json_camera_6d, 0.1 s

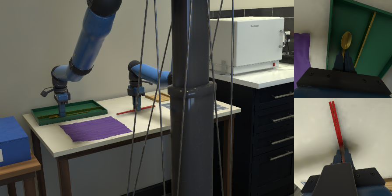R -54 55 1900, 4 96 26, -54 -20 82, 13. L -441 84 1825, -2 93 36, -45 -33 83, 8. Base. Camera 568, -4 -96 -26
{"right": {"position": [-0.054, 0.055, 1.900], "rotation": [-0.838, 0.175, -0.517, -0.544, -0.199, 0.815], "gripper": 0.013}, "left": {"position": [-0.441, 0.084, 1.825], "rotation": [-0.891, 0.148, -0.430, -0.454, -0.334, 0.826], "gripper": 0.008}, "base": [0.000, 0.000, 0.000]}

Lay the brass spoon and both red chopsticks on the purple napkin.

{"right": {"position": [-0.072, 0.048, 1.876], "rotation": [-0.844, 0.167, -0.510, -0.536, -0.198, 0.821], "gripper": 0.000}, "left": {"position": [-0.441, 0.069, 1.819], "rotation": [-0.891, 0.148, -0.430, -0.454, -0.336, 0.825], "gripper": 0.000}, "base": [0.000, 0.000, 0.000]}
